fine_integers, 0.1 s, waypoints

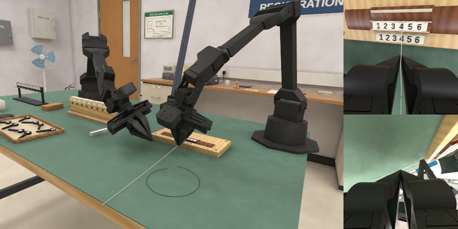R 383 123 41, 8 85 -53, -89 30 34, 0. L 341 198 26, -15 -22 -96, 8 97 -24, 1. Camera 889 453 263, -86 -45 -24, -47 88 4
38267,12286,4051,-11779,20146,10533,0,34124,19794,2646,-1436,-29820,3502,113

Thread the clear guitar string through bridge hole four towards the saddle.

38271,12186,4045,-11762,20194,10446,0,33833,19795,2789,-1454,-29646,3479,36
